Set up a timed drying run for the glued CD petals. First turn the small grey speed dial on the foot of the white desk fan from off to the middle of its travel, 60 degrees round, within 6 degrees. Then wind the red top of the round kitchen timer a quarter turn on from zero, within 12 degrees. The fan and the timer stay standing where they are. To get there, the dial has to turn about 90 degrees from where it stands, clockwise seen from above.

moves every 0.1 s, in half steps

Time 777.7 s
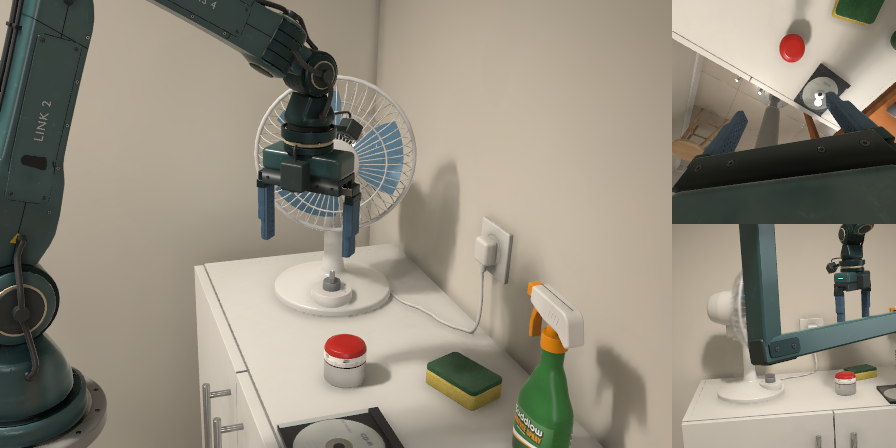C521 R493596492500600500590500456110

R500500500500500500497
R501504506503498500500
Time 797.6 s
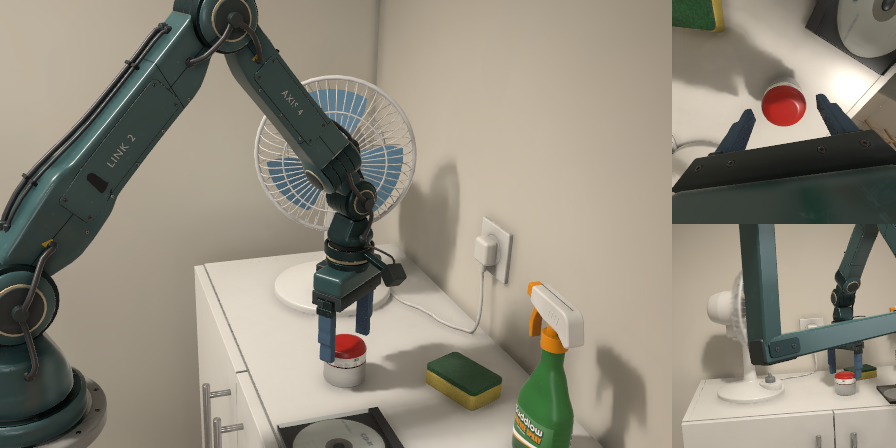C521 R507638502500600500446500416086

R500424500
R500422500
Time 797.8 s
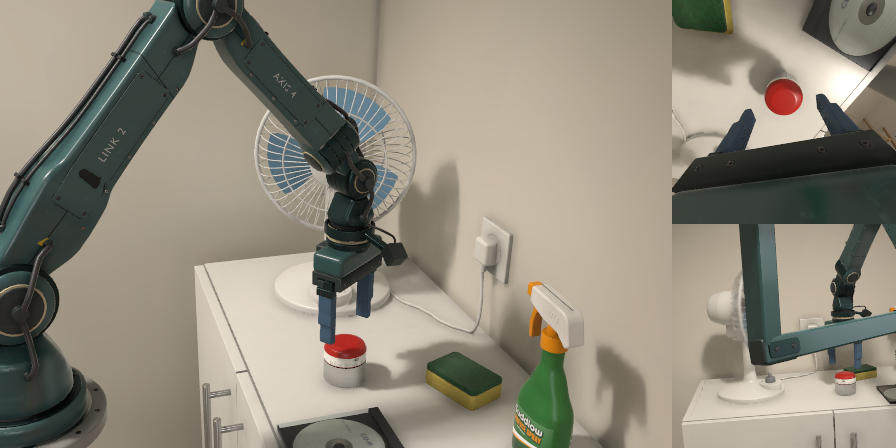C521 R507630502500600500446500416086

R500428500
R500438500
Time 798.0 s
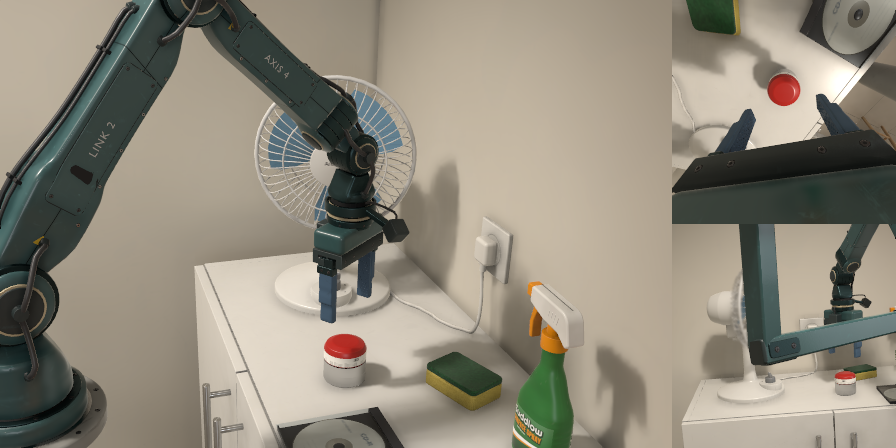C521 R507623502500600500446500416086

R500456500
R500472500
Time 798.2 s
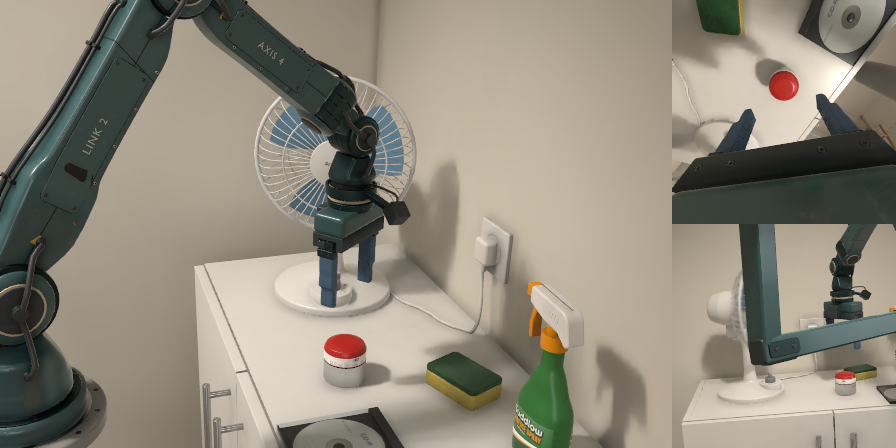C521 R507617502500600500446500416086

R500488500
hold
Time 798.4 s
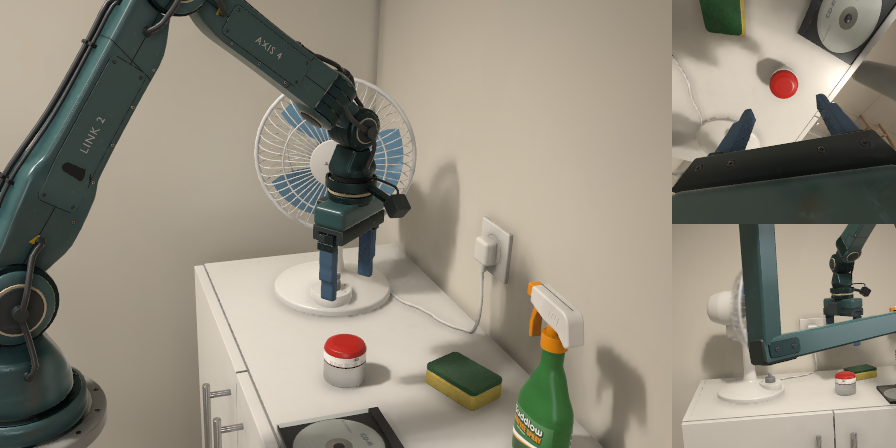C521 R507615502500600500446500416086

hold
hold
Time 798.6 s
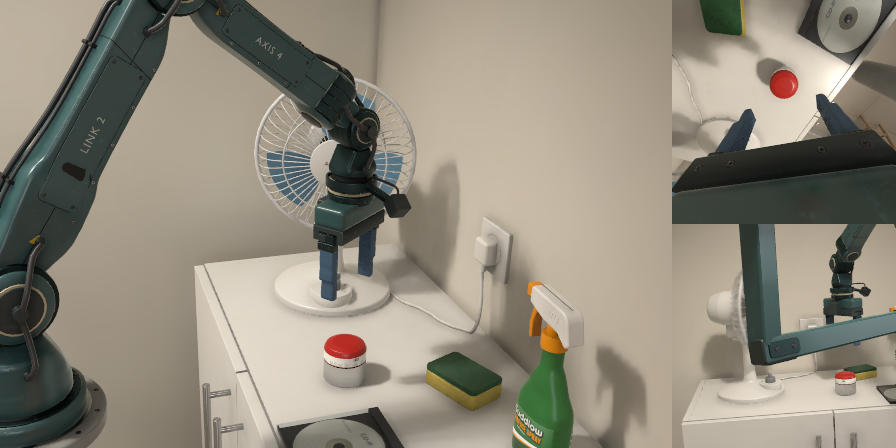C521 R507615502500600500446500416086

hold
hold
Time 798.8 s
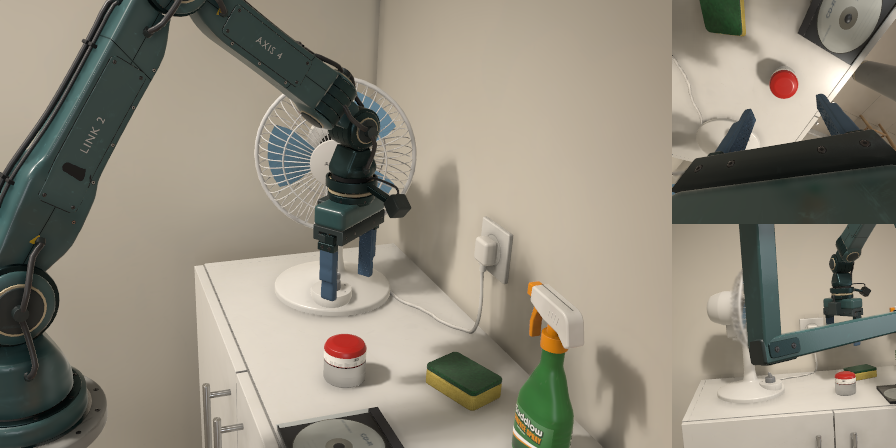C521 R507615502500600500446500416086

hold
hold
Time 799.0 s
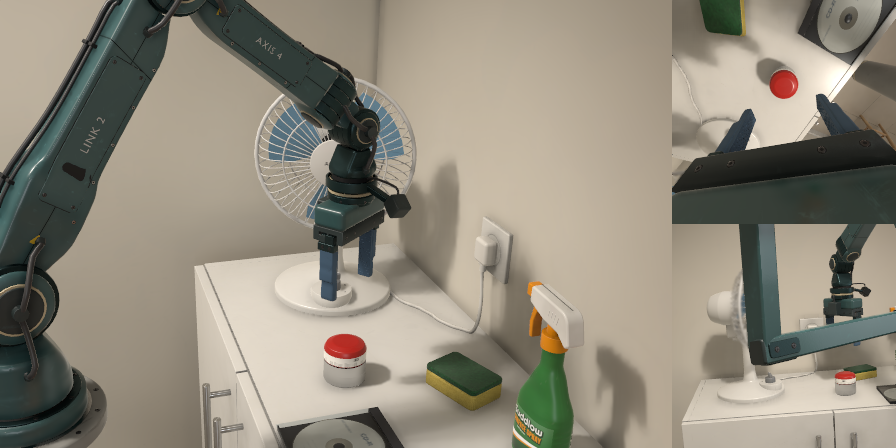C521 R507615502500600500446500416086

hold
hold
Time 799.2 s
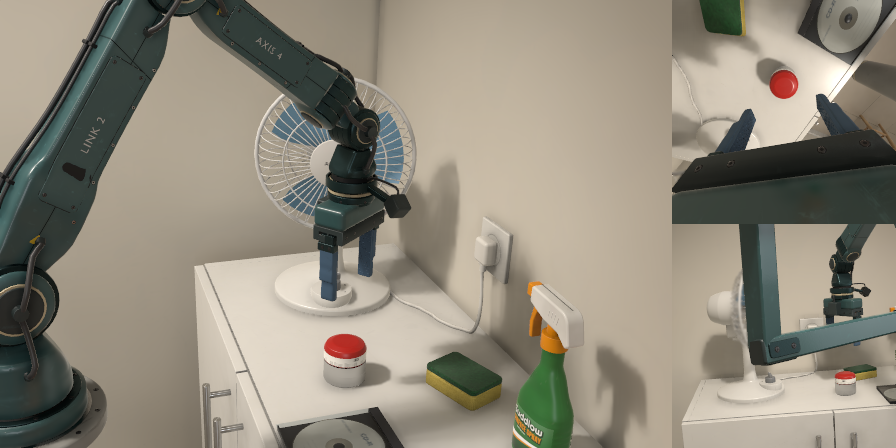C521 R507615502500600500446500416086

hold
hold
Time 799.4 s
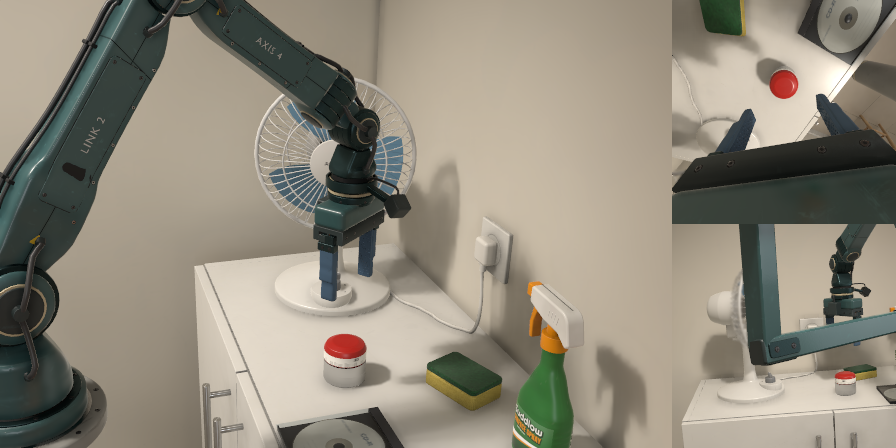C521 R507615502500600500446500416086

hold
hold
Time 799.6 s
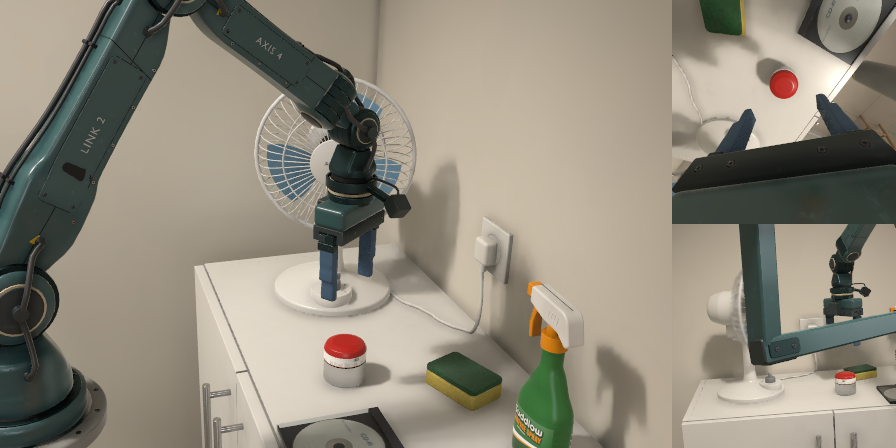C521 R507615502500600500446500416086

hold
hold
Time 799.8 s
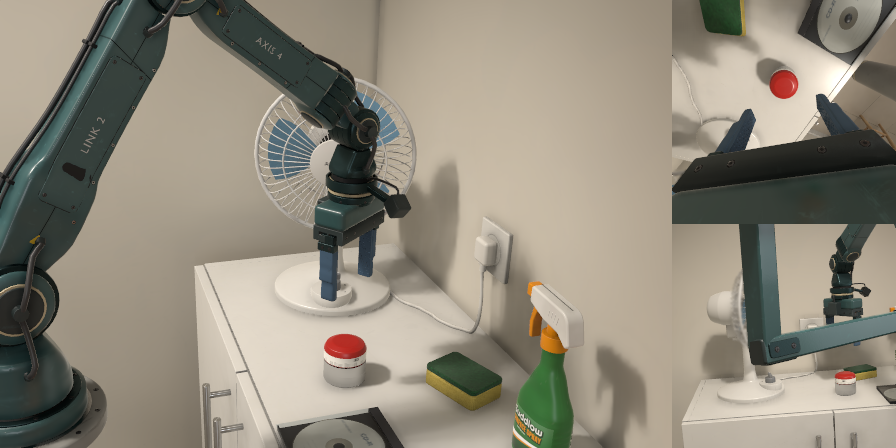C521 R507615502500600500446500416086

hold
hold
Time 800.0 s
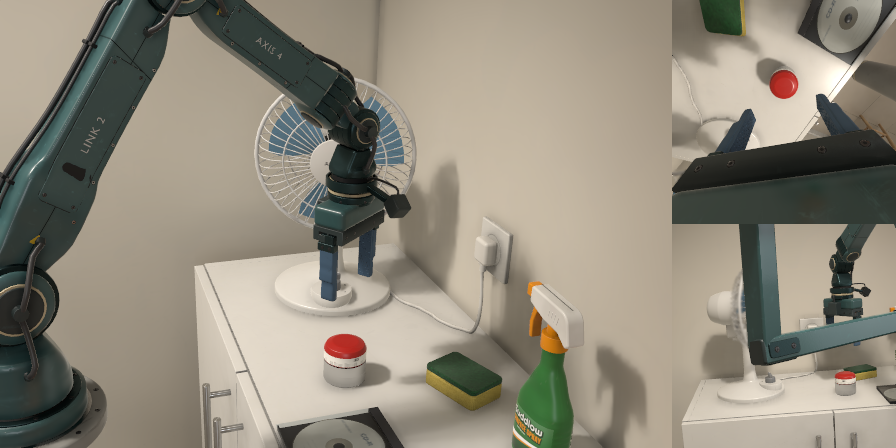C521 R507615502500600500446500416086

hold
hold
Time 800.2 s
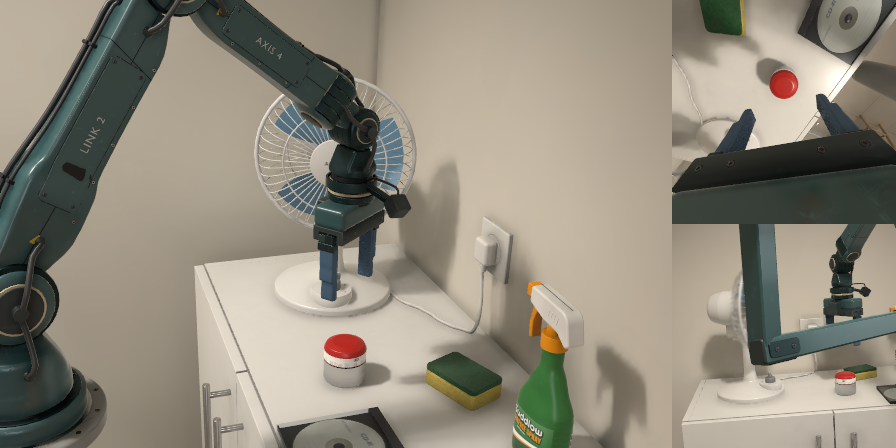C521 R507615502500600500446500416086

hold
hold
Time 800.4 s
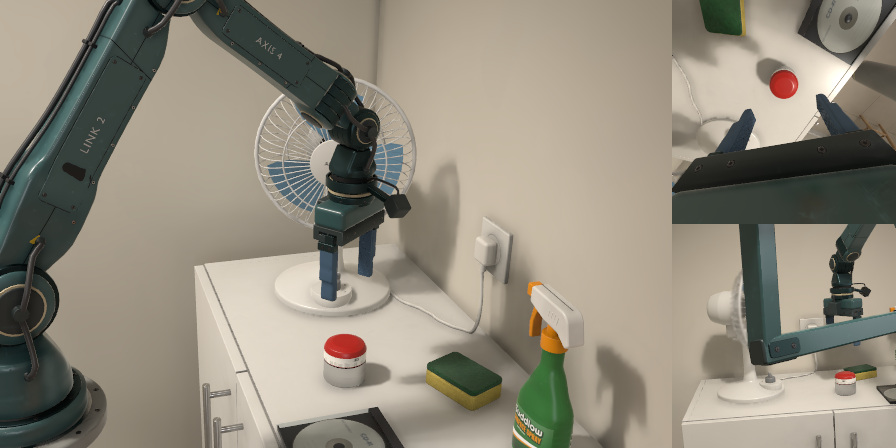C521 R507615502500600500446500416086

hold
hold
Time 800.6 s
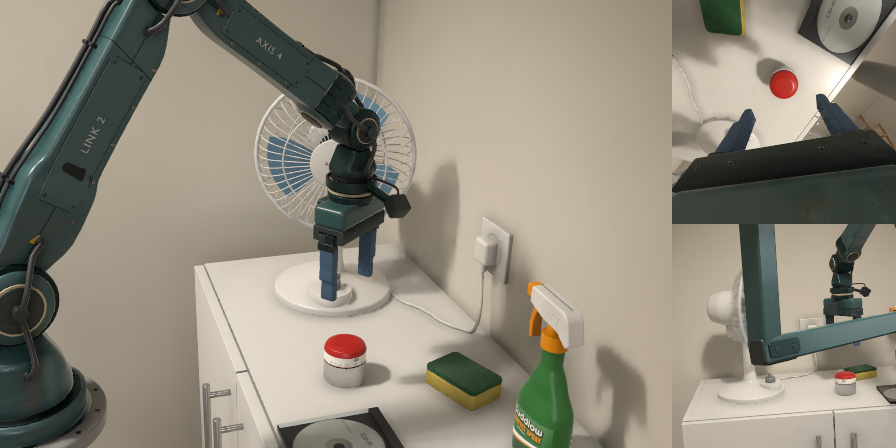C521 R507615502500600500446500416086

hold
hold
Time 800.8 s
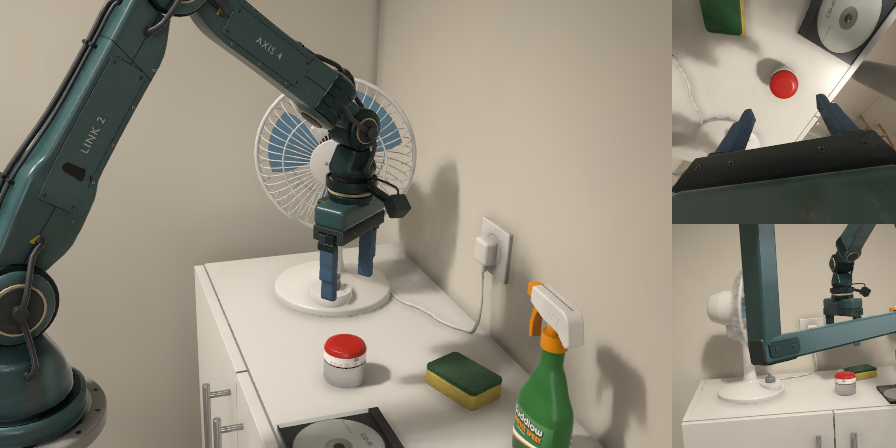C521 R507615502500600500446500416086

hold
hold
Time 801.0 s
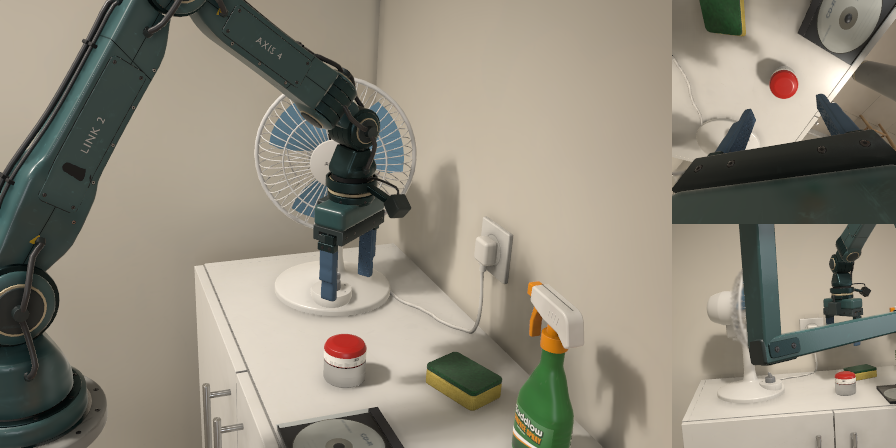C521 R507615502500600500446500416086

hold
hold
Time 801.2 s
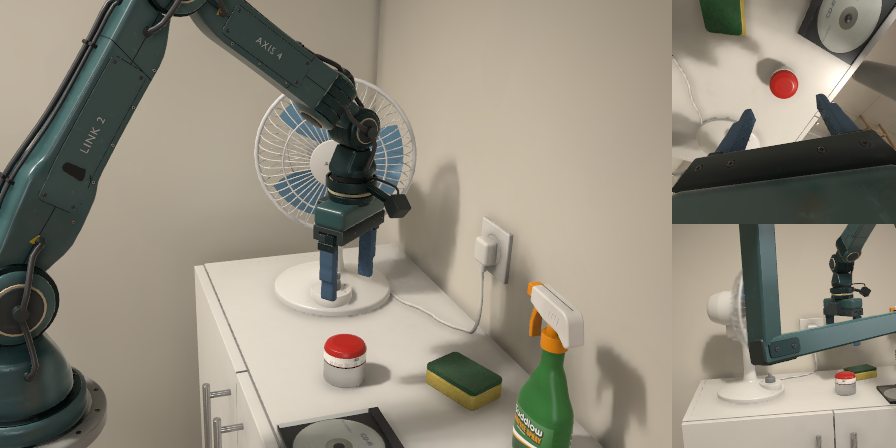C521 R507615502500600500446500416086

hold
hold
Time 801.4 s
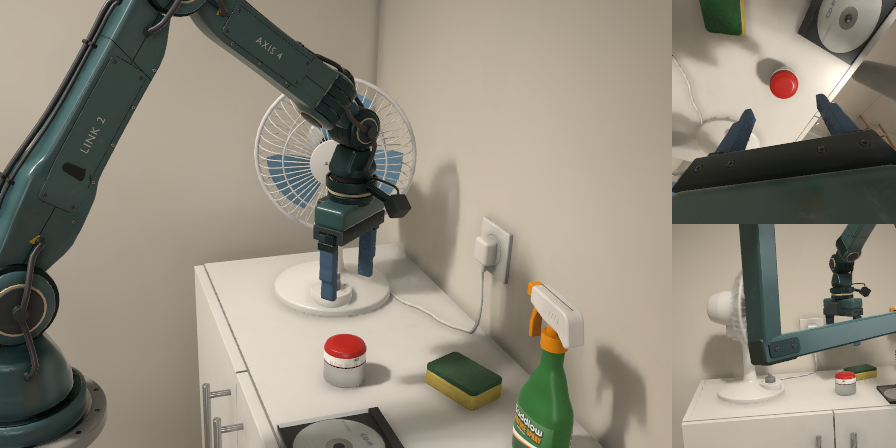C521 R507615502500600500446500416086

hold
hold
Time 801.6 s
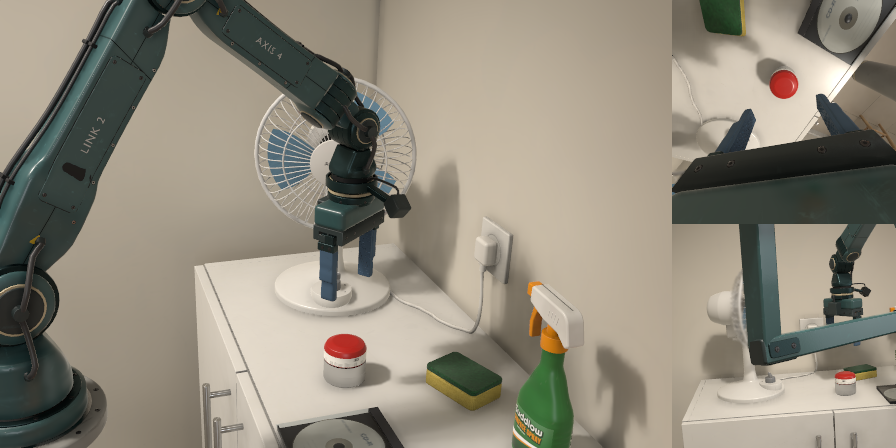C521 R507615502500600500446500416086

hold
hold
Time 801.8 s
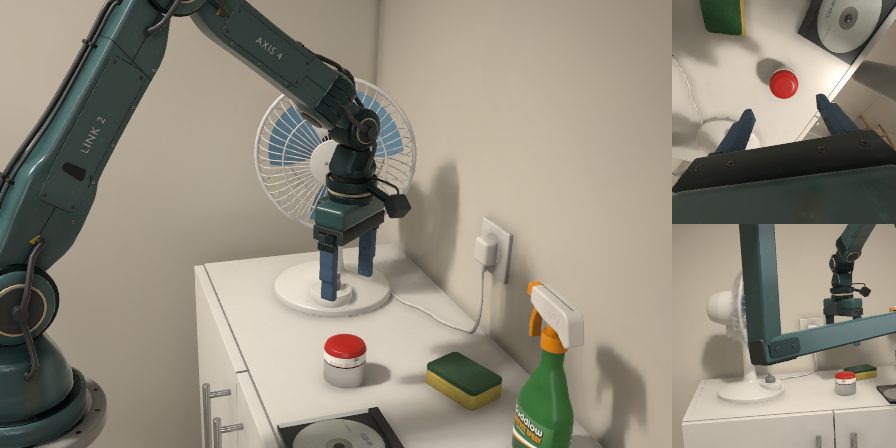C521 R507615502500600500446500416086

hold
hold
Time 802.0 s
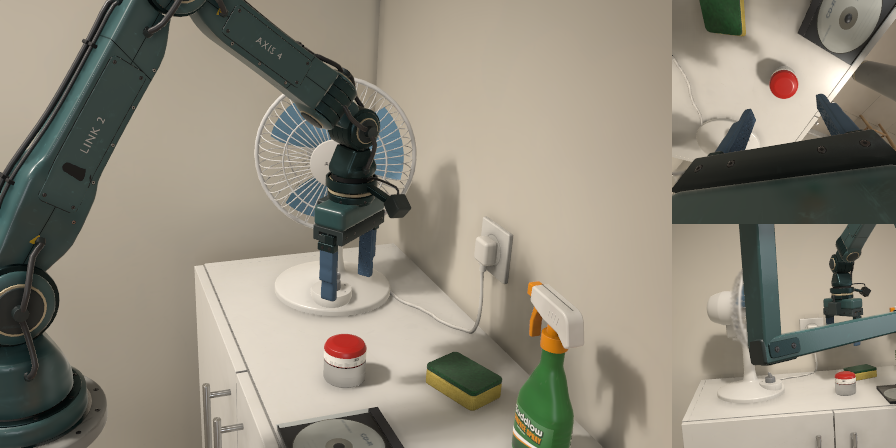C521 R507615502500600500446500416086

hold
hold
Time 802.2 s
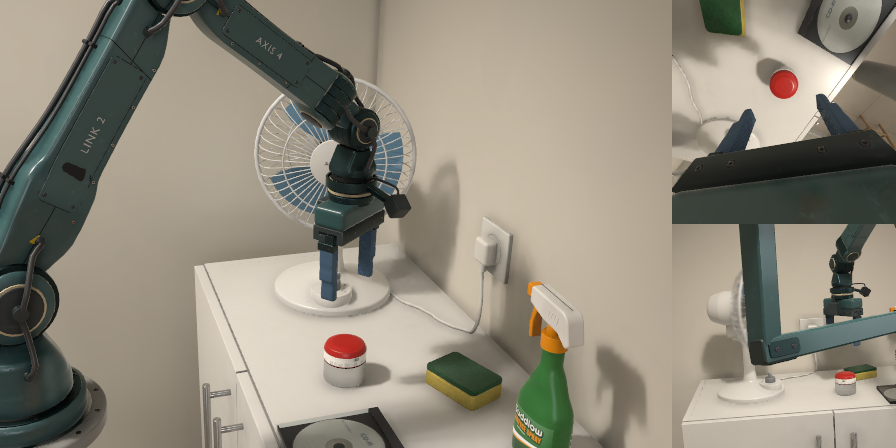C521 R507615502500600500446500416086

hold
hold
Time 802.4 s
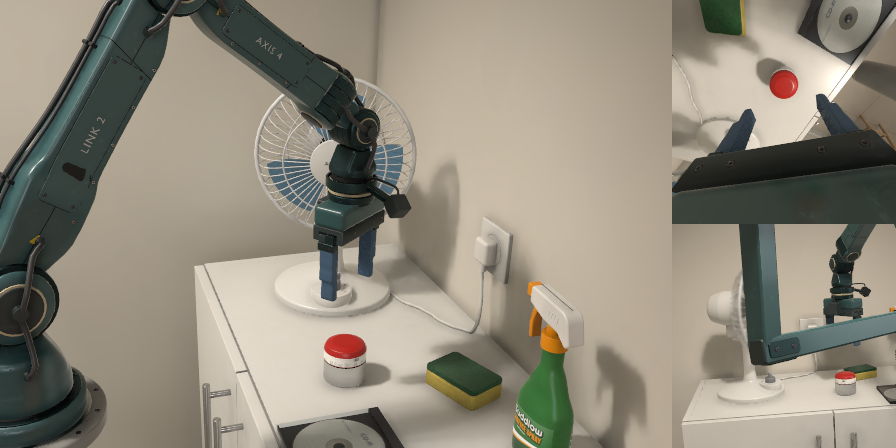C521 R507615502500600500446500416086

done
